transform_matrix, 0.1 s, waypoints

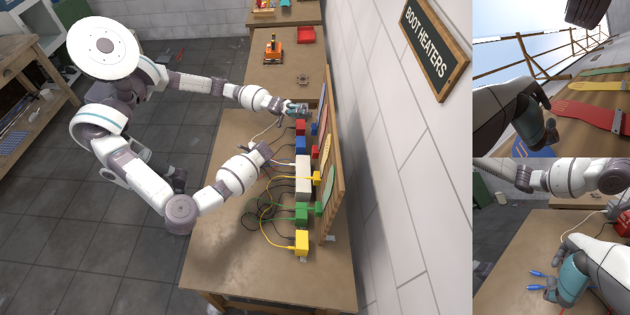R 601 -15 48, -51 -6 -86, 15 98 -16, 11, tips 24 36 134, 26 80 135, 9 54 93. L 921 51 320, 90 -40 16, 38 56 -73, 11, tips 24 -36 133, 26 -80 136, 9 -54 93. Base. Camera 802 -835 1127, -17 60 -78, 98 14 -11
right matrix: -0.846 0.146 -0.512 0.601 0.205 0.977 -0.061 -0.015 0.491 -0.157 -0.857 0.048; gripper: 0.011; thumb: 0.024 0.036 0.134; index: 0.026 0.080 0.135; middle: 0.009 0.054 0.093
left matrix: -0.209 0.380 0.901 0.921 -0.722 0.562 -0.404 0.051 -0.660 -0.735 0.157 0.320; gripper: 0.011; thumb: 0.024 -0.036 0.133; index: 0.026 -0.080 0.136; middle: 0.009 -0.054 0.093
base: 0.000 0.000 0.000

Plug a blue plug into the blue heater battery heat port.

right matrix: -0.846 0.146 -0.512 0.585 0.206 0.977 -0.061 -0.012 0.491 -0.157 -0.857 0.040; thumb: 0.024 0.036 0.133; middle: 0.009 0.055 0.092
left matrix: -0.206 0.374 0.904 0.921 -0.723 0.565 -0.398 0.051 -0.660 -0.735 0.154 0.321; gripper: 0.010; middle: 0.009 -0.054 0.092
base: 0.000 0.000 -0.001
